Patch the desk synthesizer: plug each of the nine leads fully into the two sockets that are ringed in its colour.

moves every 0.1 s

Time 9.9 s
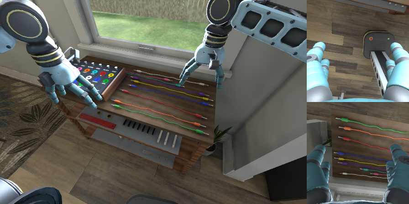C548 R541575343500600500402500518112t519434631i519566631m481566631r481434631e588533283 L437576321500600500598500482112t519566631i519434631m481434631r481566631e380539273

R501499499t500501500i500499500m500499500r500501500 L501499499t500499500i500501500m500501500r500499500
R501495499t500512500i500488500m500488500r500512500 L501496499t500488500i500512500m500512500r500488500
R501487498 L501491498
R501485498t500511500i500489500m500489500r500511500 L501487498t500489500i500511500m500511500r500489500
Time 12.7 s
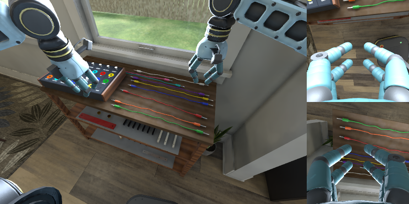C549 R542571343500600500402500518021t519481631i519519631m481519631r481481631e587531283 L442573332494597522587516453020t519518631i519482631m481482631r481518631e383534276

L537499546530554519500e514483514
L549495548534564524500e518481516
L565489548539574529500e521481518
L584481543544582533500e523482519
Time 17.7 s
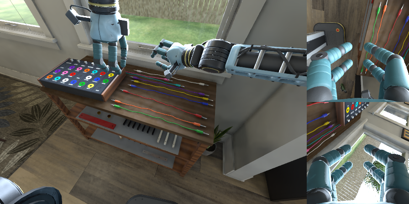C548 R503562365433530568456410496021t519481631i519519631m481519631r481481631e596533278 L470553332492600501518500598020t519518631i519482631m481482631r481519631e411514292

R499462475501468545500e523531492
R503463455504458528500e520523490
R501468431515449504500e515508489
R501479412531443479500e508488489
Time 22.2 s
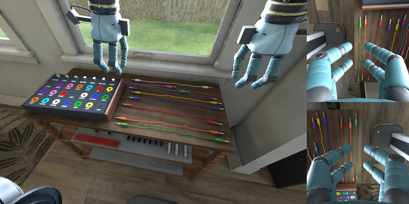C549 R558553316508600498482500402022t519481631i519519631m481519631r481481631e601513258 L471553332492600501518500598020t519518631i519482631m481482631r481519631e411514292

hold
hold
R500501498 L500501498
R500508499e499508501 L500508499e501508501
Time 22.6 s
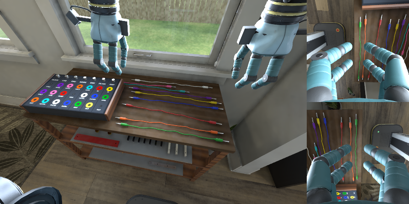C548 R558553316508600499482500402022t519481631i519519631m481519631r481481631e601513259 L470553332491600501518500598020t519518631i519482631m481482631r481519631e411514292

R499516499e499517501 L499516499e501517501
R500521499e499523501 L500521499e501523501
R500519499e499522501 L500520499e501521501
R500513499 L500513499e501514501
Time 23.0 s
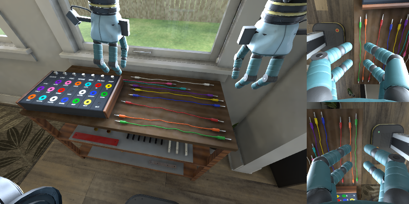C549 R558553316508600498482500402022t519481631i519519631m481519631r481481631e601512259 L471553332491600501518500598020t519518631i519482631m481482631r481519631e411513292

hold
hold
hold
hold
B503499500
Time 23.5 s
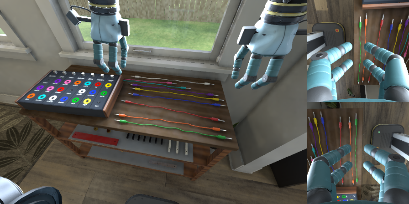C548 R558553316508600499482500402022t519481631i519519631m481519631r481481631e601513259 L470553332491600501518500598020t519518631i519482631m481482631r481519631e411514292

B513496500
B525492501
B534490501
R503502504 B536489501
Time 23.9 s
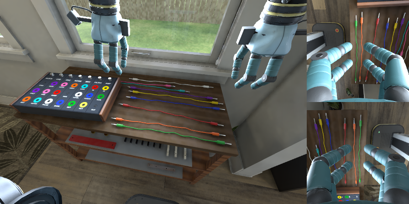C548 R558553317509600499482500402022t519481631i519519631m481519631r481481631e601513260 L471553333492600501518500598020t519518631i519482631m481482631r481519631e411514294

B530491501
B517495500
hold
hold
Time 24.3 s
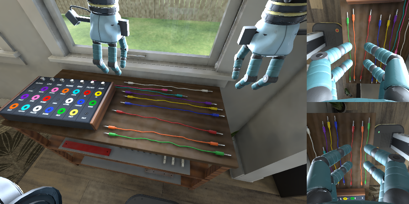C549 R558553315508600498482500402022t519481631i519519631m481519631r481481631e600513257 L470553331491600501518501598020t519518631i519482631m481482631r481519631e409513290

hold
hold
hold
hold
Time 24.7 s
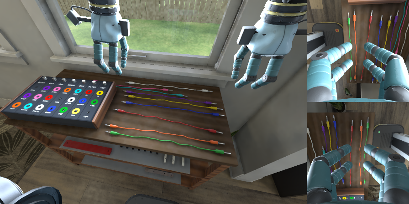C549 R558553317508600498482500402022t519481631i519519631m481519631r481481631e601513259 L471553332491600501518500598020t519518631i519482631m481482631r481519631e411514292

hold
hold
hold
hold
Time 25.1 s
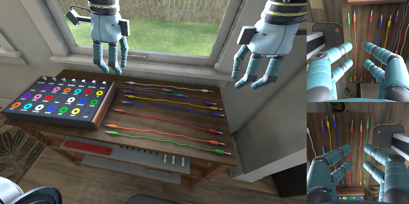C548 R558553316508600499482500402022t519481631i519519631m481519631r481481631e601513259 L470553332492600501518500598020t519518631i519482631m481482631r481519631e411514293

R500502501500500499500 L500501501t500501500i500499500m500499500r500501500
R502510504500499496500 L499507505501501502500
R503522509499498490500 L497515511502503504500
R506542519499496482500 L495529521503505507500
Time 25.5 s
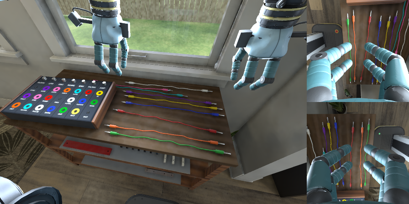C548 R559556318512599498483501401022t519481631i519519631m481519631r481481631e600513260 L470555334490599502519500598022t519519631i519481631m481481631r481519631e411514293

R508559528498495475500 L493541532503508510500
R510572535498494470500 L491551540504510513500
R511579538498493467500e455518548 L490558545505511514500
R512583538498493466500e447526550 L489561547506511515500
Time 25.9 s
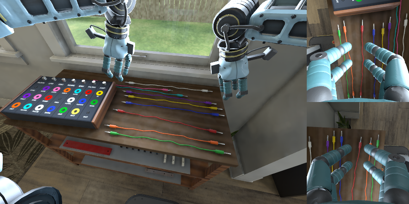C549 R562577328542591496489501401022t519481631i519519631m481519631r481481631e590517273 L467570346478597507528500596022t519519631i519481631m481481631r481519631e416518299

R512583537498492465500 L489561547506511515500
R512581537498492466500 L489559545506511515500
R512577535499492468500 L491554541506511514500e527520519
R509563529500493473500e452561530 L493544533505509511500
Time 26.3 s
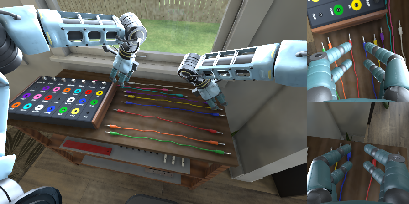C549 R567603340572569497496500400022t519481631i519519631m481519631r481481631e571531288 L464589361464592515539500592022t519519631i519481631m481481631r481520631e424525306

R506547521500494480500e466554519 L495531524504507508500
R504528511501496488500e482537510 L497518513503504505500
R502513504501498494500e492520504
hold
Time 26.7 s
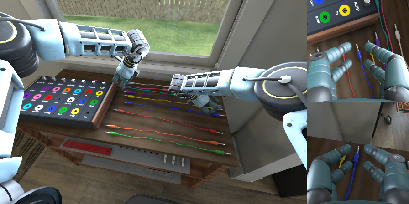C549 R569614346583555501501500400022t519481631i519519631m481519631r481481631e563544292 L462597367458588520544501590022t519519631i519481631m481481631r481520631e428529308

R501501499
hold
hold
hold
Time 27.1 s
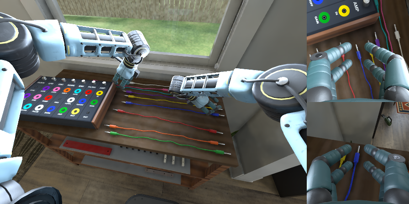C549 R569615346584554501501500400022t519481631i519519631m481519631r481481631e563545293 L462597367458588521545500590022t519519631i519481631m481481631r481520631e428529308

R507506500500500495500
R513514502500500489500e493525502
R520525503500501484500e489544503 Le502501501
R522532504500501482500e488555500
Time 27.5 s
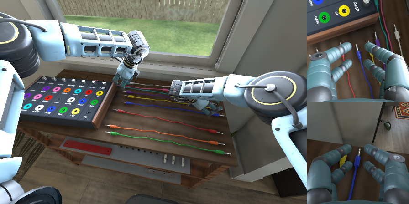C549 R573619347588547501501500400022t519481631i519519631m481519631r481481631e561551294 L462598367458588521545500590022t519519631i519481631m481481631r481520631e428529308

R518532502500501485500e490555497
R511528500e492544496
R506518498e496528497
R502510498501499498500
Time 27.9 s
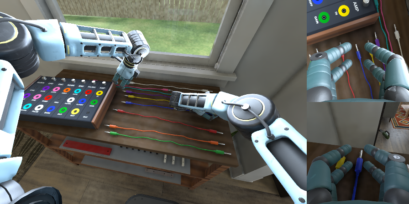C549 R577627348594535499500499400022t519481631i519519631m481519631r481481631e558565293 L462597367458588521545500590022t519519631i519481631m481481631r481520631e428529308

R501503498
hold
hold
hold
hold
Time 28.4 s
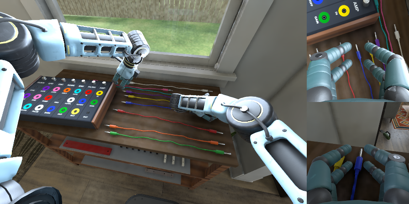C549 R578628348594534500500500400022t519481631i519519631m481519631r481481631e559566293 L462597367458588521545500590022t519519631i519481631m481481631r481520631e428529308

hold
R501499499
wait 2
R502500498
R503501497
R503501497
R502501498
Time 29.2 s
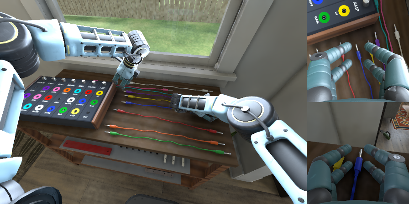C549 R578629347594534500500500400022t519481631i519519631m481519631r481481631e559566293 L462597367458588521545500590022t519519631i519481631m481481631r481520631e428529308

hold
L500499499
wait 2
Rt500505500i500495500m500495500r500505500
hold
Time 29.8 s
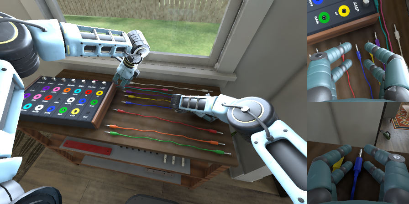C549 R578629347594534500500500400020t519482631i519518631m481518631r481482631e559567293 L462597367458588521545500590022t519519631i519481631m481481631r481520631e428529308

Rt500505500i500495500m500495500r500505500
Rt500505500i500495500m500495500r500505500
Rt500505500i500495500m500495500r500505500
Rt500505500i500495500m500499500r500501500
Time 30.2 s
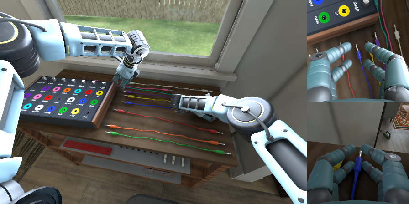C549 R578629347594534500500500400007t519489631i519512631m481514632r481486632e559567293 L462597367458588521545500590022t519519631i519481631m481481631r481520631e428529308

Rt500505500i500495500m500500499r500500499
Rt500505500i500495500m500500499r500500499
Rt500504500i500495500
Rt500508496i500487494m500484494r500516494
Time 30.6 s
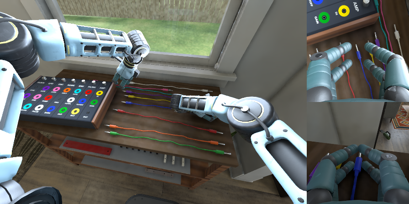C549 R578629347594534500500500400000t519494631i519508632m481515631r481486631e559567293 L462597367458588521545500590022t519519631i519481631m481481631r481520631e428529308

Rt500519487i500470479m500466480r500534480
Rt500515490i500476484m500473486r500527486
Rt500507495i500487492m500483492r500517492
Rt500500499i500498498m500493498r500507498
Rt500498500i500500499m500495498r500505498
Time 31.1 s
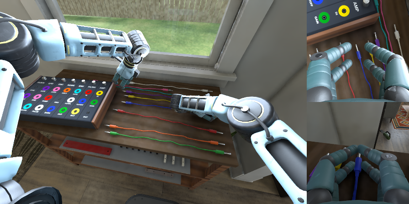C549 R578629347594534500500500400000t519493629i519506630m481513631r481487631e559567293 L462597367458588521545500590022t519519631i519481631m481481631r481520631e428529308

Ri500500499m500495498r500505498
R501496498
R501491498t500507497i500490495m500485494r500515494
R501488498t500520488i500471479m500465478r500534478
Rt500524484i500465472m500459470r500540470
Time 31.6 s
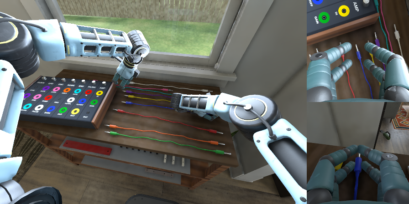C549 R578627347594534500500500400000t519495629i519505629m481512631r481488631e560565293 L462597367458588521545500590022t519519631i519481631m481481631r481520631e428529308

Rt500517489i500474481m500466479r500533479
R500498499t500511494i500482488m500475486r500525486
Rt500504498i500491495m500483493r500516493
Rt500497501i500501500m500493497r500507498
Rt500496502i500503501m500495499r500504499
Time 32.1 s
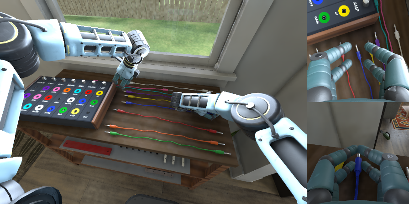C549 R578626347594534500500500400000t519494629i519506629m481513631r481488631e560564293 L462597367458588521545500590022t519519631i519481631m481481631r481520631e428529308

Rt500483502i500515502m500496499r500504500
Rt500485502i500516502m500492499r500507500
Rt500489501i500513502m500489498r500510499
Rt500497500i500506501m500485497r500513497
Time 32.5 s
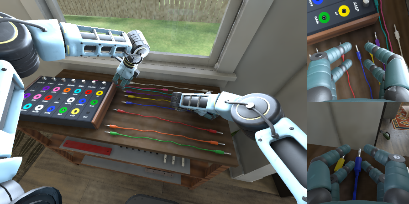C549 R578626347594534500500500400025t519478631i519520631m481513633r481487633e560564293 L462597367458588521545500590022t519519631i519481631m481481631r481520631e428529308

Rm500483494r500516494
Rt500501500m500481492r500517492
Ri500499500m500482492r500516493
hold
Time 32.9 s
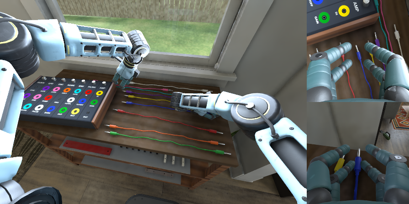C549 R578626347594534500500500400026t519479631i519521631m481512633r481487633e560564293 L462597367458588521545500590022t519519631i519481631m481481631r481520631e428529308

hold
hold
R501495499500500505500 L503505497502500504500
R501490499500500511500 L507511495505500508500
R501483499500501520500 L514521492508500516500
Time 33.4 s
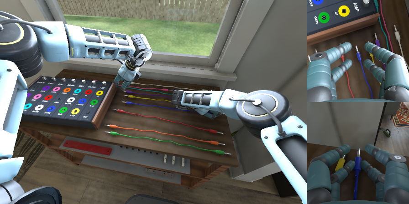C549 R578625347591540501501500400025t519479631i519520631m481512633r481487633e563562293 L463599367453585523544500590022t519519631i519481631m481481631r481520631e430529309

R501477499500501527500 L519530490511500522500e544522512
R500473500500501532500 L522536488513500527500e555532512
R500472500500500533500 L522537488514500527500
R499475500500500528500 L519531489512501523500
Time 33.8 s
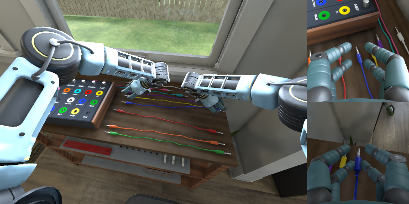C549 R578617347573568500500500400025t519479631i519520631m481512633r481487633e576549291 L469610364432565533544501590022t519519631i519481631m481481631r481520631e445537312

R500480500500500522500 L515522492509501517500
L509513495
L503506497
R499498499
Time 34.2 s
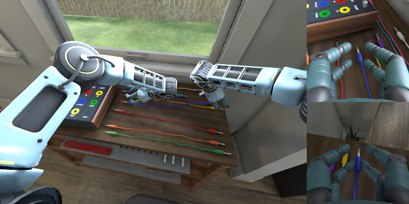C549 R577614348562579500500500400025t519479631i519520631m481512633r481487633e584545288 L472615363425555537544500590022t519519631i519481631m481481631r481520631e455543312

R499499499500500501500 L499500499501500500500
hold
hold
hold
hold
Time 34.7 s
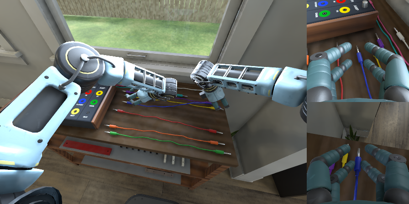C549 R577614348561579500500500400025t519479631i519520631m481512633r481487633e584545287 L472615362425555537544500590022t519519631i519481631m481481631r481520631e455543312

R499499499
L498499499
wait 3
R499500499 L499500499
hold
hold
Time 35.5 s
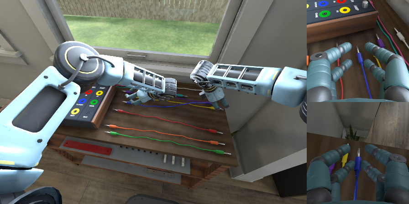C549 R577614348561579500500500400025t519479631i519520631m481512633r481487633e584545288 L472615362425555537544500590022t519519631i519481631m481481631r481520631e455543312

L495507503502501505500
L490515508505501510500
L485526512507502515500e516537500
R500499499e498499501 L484533513509502517500e513550499
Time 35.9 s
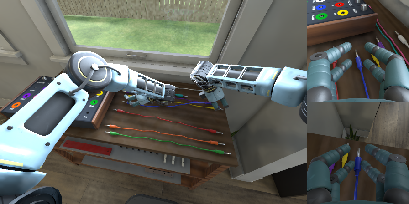C549 R577614348561579500500500400025t519479631i519520631m481512633r481487633e584545288 L468620366420544541545500589022t519519631i519481631m481481631r481520631e458549312

Re498501501 L487534509507502513500e508550497
L492530505e505540496
L496519501
L498509499501501501500
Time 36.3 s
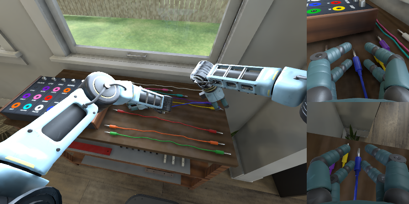C549 R577614348561579500500500400025t519479631i519520631m481512633r481487633e584545287 L466629368417535543546500589022t519519631i519481631m481481631r481520631e460562311

L499503499
hold
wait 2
Lt500495500i500504500m500504500r500496500
hold
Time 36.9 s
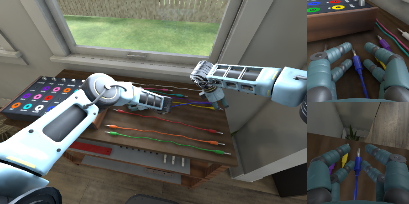C549 R577614348561579500500500400025t519479631i519520631m481512633r481487633e584545288 L466629368417534544547500588021t519518631i519482631m481481631r481519631e460563311

Lt500495500i500504500m500504500r500496500
Lt500495500i500504500m500504500r500495500
Lt500495500i500504500m500504500
Lt500495500i500504500m500504500r500495500
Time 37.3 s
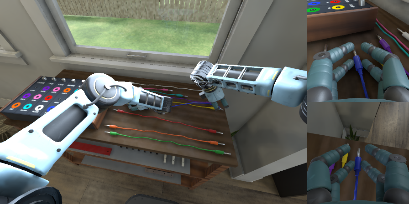C549 R577614348561579500500500400025t519479631i519520631m481512633r481487633e584545288 L466629368417534544547500588009t519512631i519486631m481486631r481515631e460563311

Lt500495500i500504500m500499500r500499500
Lt500495500i500504500m500499500r500500499
Lt500495500i500504501
Li500504500
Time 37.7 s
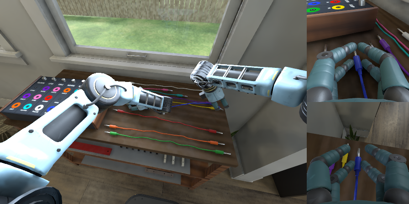C549 R577614348561579500500500400025t519479631i519520631m481512633r481487633e584545288 L466629368417534544547500588000t519506631i519491631m481485631r481515631e460563311

Li500505500
Lt500496498i500507497m500507498r500494498
Lt500492496i500512494m500513495r500487496
Lt500497498i500504497m500505498r500496499
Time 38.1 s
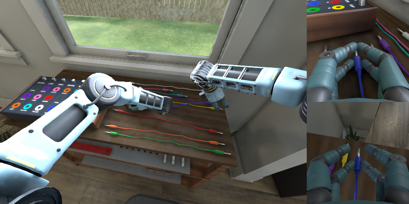C549 R577614348561579500500500400025t519479631i519520631m481512633r481487633e584545288 L466629368417534544547500588000t519505631i519493631m481487631r481513630e460563311

Lt500497499i500504498m500505499r500496500
Lm500505498r500497499
Lt500497499
Lm500505498
L499496499
